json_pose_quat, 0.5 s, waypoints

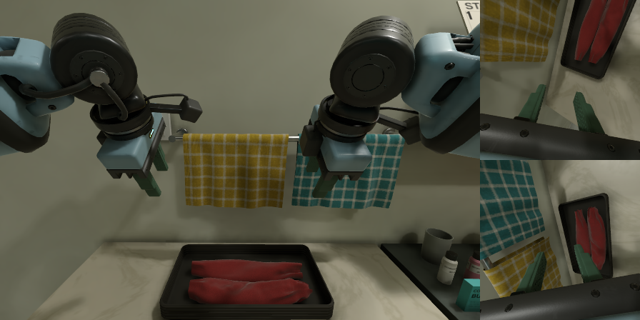R 590 -137 1122, 57 -1 -82, -82 1 -57, 45. L 590 150 1125, 57 0 -82, -82 0 -57, 45. Base. Head 0 15. Camera 239 0 1250, 97 0 -26, 0 -100 0
{"right": {"position": [0.590, -0.137, 1.122], "rotation": [0.208, -0.671, 0.679, -0.212], "gripper": 0.045}, "left": {"position": [0.590, 0.150, 1.125], "rotation": [0.210, -0.676, 0.675, -0.210], "gripper": 0.045}, "base": [0.000, 0.000, 0.000], "head": [0.001, 0.260]}

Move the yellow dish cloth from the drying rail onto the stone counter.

{"right": {"position": [0.705, -0.102, 1.219], "rotation": [0.266, -0.650, 0.659, -0.269], "gripper": 0.049}, "left": {"position": [0.703, 0.124, 1.222], "rotation": [0.270, -0.654, 0.653, -0.270], "gripper": 0.048}}
